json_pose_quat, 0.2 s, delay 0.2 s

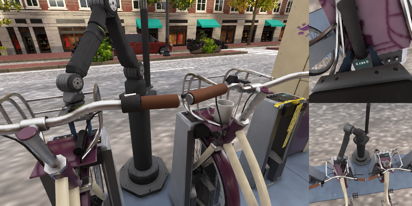R 543 68 64, 5 5 -100, 69 -73 0, 49. Camera 871 581 431, -82 -41 -40, -44 90 -3
{"arm": {"position": [0.543, 0.068, 0.064], "rotation": [0.011, -0.928, -0.370, -0.034], "gripper": 0.049}}

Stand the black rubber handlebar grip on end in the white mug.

{"arm": {"position": [0.543, 0.068, 0.065], "gripper": 0.043}}
